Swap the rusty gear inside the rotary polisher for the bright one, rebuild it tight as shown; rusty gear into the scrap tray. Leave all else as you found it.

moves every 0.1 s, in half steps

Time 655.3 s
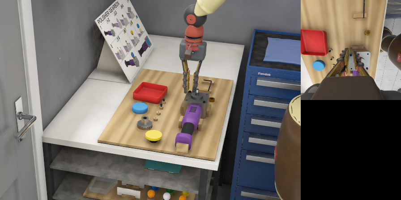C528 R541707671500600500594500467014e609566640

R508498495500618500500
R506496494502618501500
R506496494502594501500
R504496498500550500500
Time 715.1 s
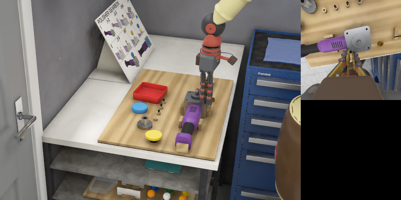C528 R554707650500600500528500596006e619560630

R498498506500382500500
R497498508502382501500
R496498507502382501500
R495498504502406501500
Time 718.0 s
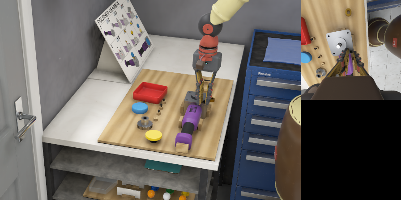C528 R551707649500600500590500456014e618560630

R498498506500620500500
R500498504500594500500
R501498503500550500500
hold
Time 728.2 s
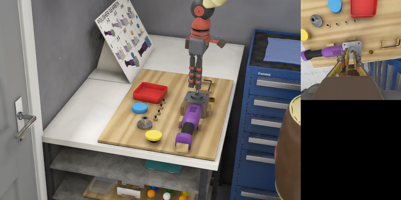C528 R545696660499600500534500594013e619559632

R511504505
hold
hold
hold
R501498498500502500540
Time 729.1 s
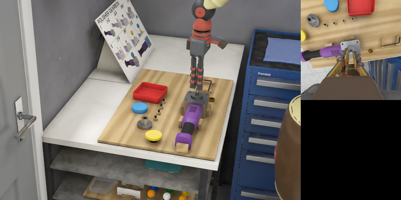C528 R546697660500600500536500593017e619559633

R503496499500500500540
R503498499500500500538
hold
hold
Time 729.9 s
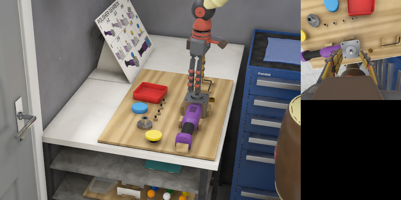C528 R546697660500600500536500593062e619559633

R503530499
R504544500
R502544501
R502530501
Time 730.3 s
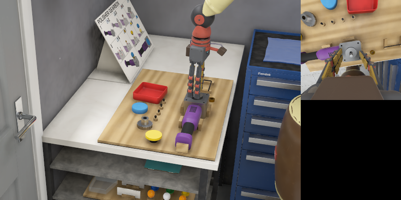C528 R546705660500600500536500593062e615562634

hold
Re485500505
hold
R503498499
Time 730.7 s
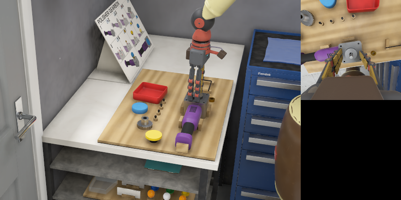C528 R546707660500600500536500593062e614562635

hold
hold
hold
R502496501500500500468
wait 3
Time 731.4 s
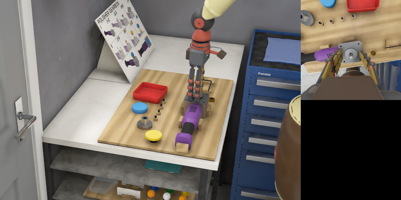C528 R546707660500600500536500593062e613562635

hold
hold
hold
hold
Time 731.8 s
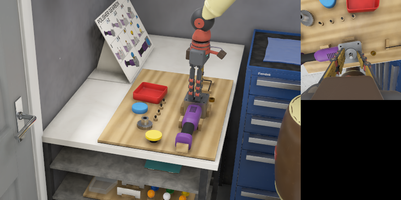C528 R546707660500600500536500593043e613562635

hold
hold
hold
R503492499
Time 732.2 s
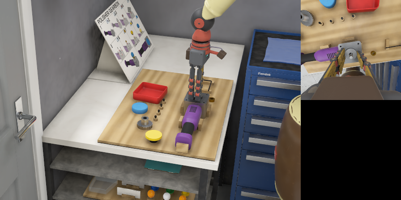C528 R546707660500600500536500593042e613562635

R503484499
R503468499
R502452501
R499440502
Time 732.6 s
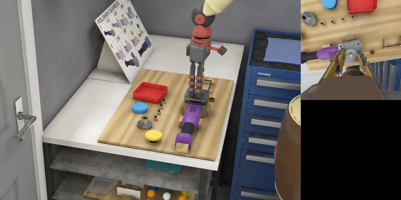C528 R546702660500600500536500593042e617560634

R500436504
R496440517
R491448532
R483466556
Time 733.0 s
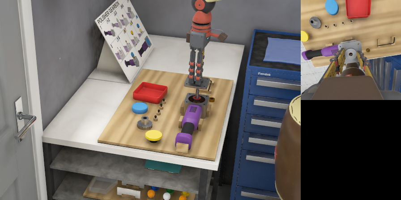C528 R545690663500600500536500593042e621557633

R476484579
R472506600
R469524613
R467540614
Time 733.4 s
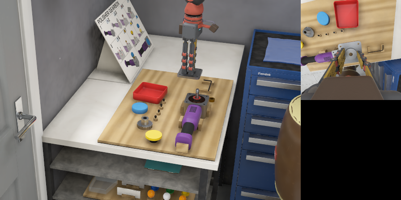C528 R539691682501600499536501593042e614561642

R468552610
R471564602
R474574593
R481580575
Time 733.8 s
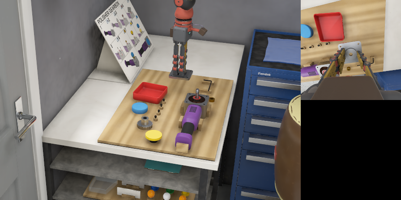C528 R532704703501600499536501593042e602573657

R485580557
R492568535
R495552518
R498530506
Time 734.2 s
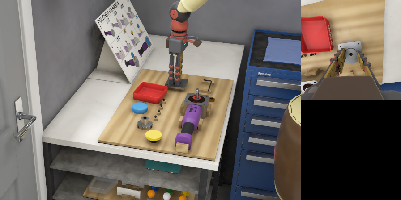C528 R530719713501600499536500593042e596583665

R500514500
hold
hold
R502500497500500500510
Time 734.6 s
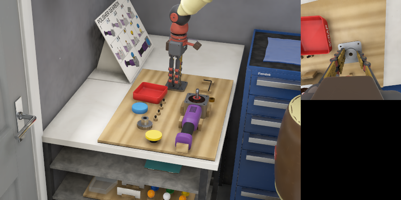C528 R529721713500600500536500593042e595585665

hold
hold
hold
hold
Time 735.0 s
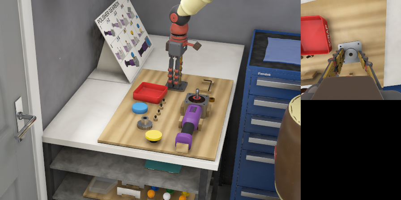C528 R529721713500600500536500593053e595585665

hold
R502494497
R502486497
R503470492
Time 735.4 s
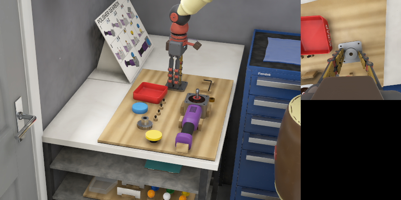C528 R529720713500600500536500593052e595584665

R504450486
R509432470
R515416455
R521412437
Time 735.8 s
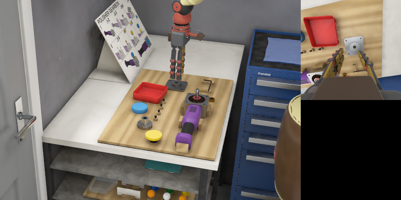C528 R531706706500600500536500593052e600576659

R524412425
R528422411
R529432402
R532448397
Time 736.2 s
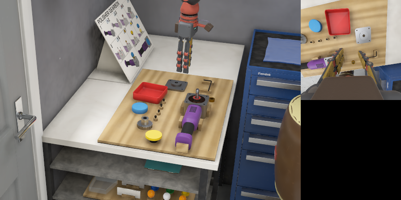C528 R537692689499600501536499593052e611564647

R534464394498498499500
R533488396
R532516402
R528546418
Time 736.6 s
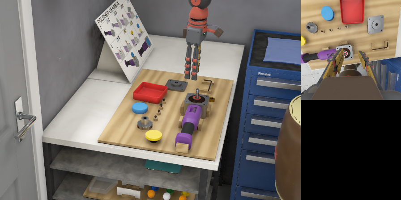C528 R543692668500600501535499594052e619558636

R524566437
R517572459
R511566476
R508550488
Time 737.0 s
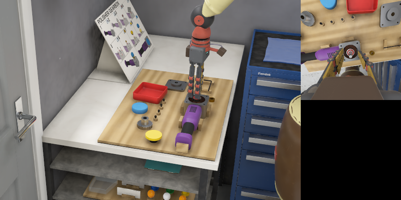C528 R546706661500600500535500594052e615561635

R503530495
R503514499
hold
hold
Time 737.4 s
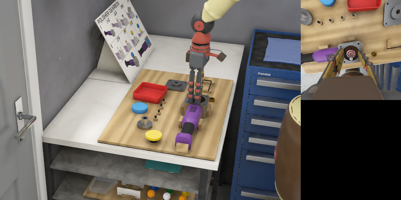C528 R546709660500600500535500594052e612563635

hold
R503496499500500500466
hold
hold
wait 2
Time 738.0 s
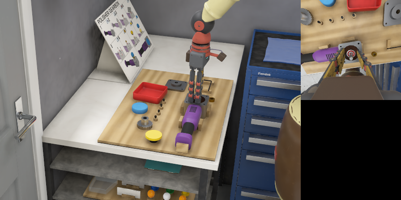C528 R546709660500600500535500594041e612563635

hold
hold
hold
hold
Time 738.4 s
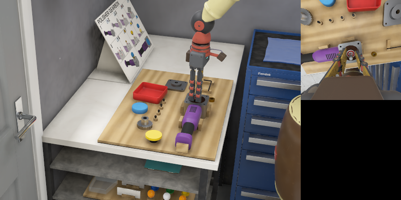C528 R546709660500600500535500594030e612563635

hold
R501494498
R501488498
R501476498
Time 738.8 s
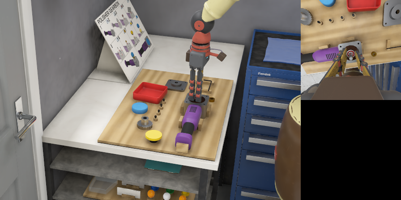C528 R546708660500600500535500594030e613563635

R501462498
R500448500
R502436501
R501434506
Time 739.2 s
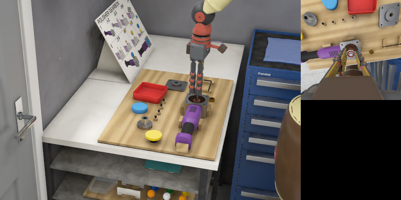C528 R546700660500600500535500594030e618559633

R500440514500498500500
R497460531500494500500
R494484551500490500500
R494516569500488500500
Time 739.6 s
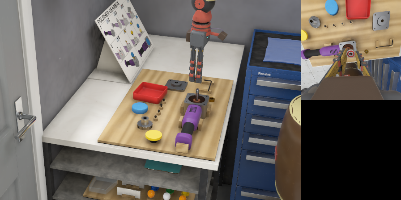C528 R545691666500600500532500595030e621558634

R493544581500486500500
R493568581500486500500
R496586573502486501500
R498590556503490502500
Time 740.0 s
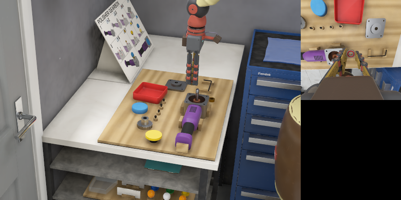C528 R543704682500600499522501597030e611565645

R500586538503492502500
R502570520
R504552509
R502530504
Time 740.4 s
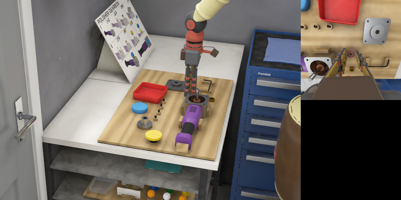C528 R543720688500600499519501598030e603573652

R503516499
R502506497
hold
hold
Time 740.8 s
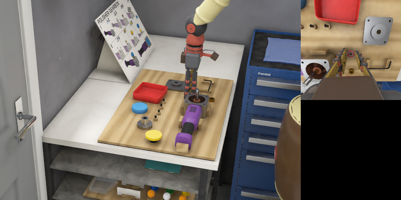C528 R543722688500600500519500598030e602574652

R501500498500500500510
hold
hold
hold
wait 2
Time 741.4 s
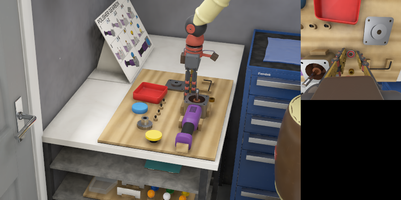C528 R543722688500600500519500598039e602575652

R502494497500500500500
hold
R501492498
R501486498
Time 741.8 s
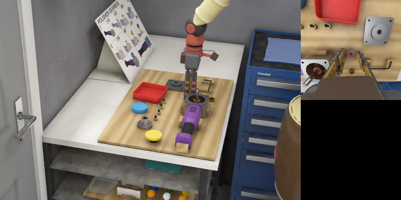C528 R543722688500600500519500598040e602574652

R502468497499500497500
R504446490500502496500
R503422481498504492500
R504406467497506486500
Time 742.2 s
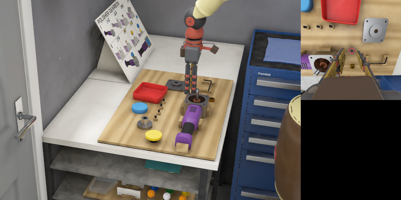C528 R543713686503600500520500598040e606570649

R507402452496508481500
R509408437493510474500
R510430425492512469500
R510458421491514466500
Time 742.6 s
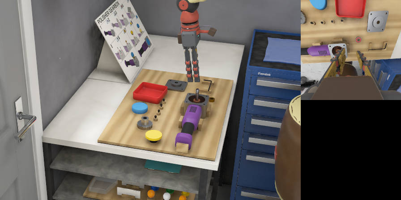C528 R545695675518598495527500596040e608565642

R511494427490514467500
R511524438489512472500
R510546454491508480500
R509554470493506488500
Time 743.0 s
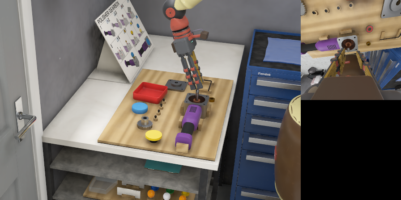C528 R546698662536593488534499594040e599570641

R505546484496504495500
R504532493
R502518497
R503510499500500500500
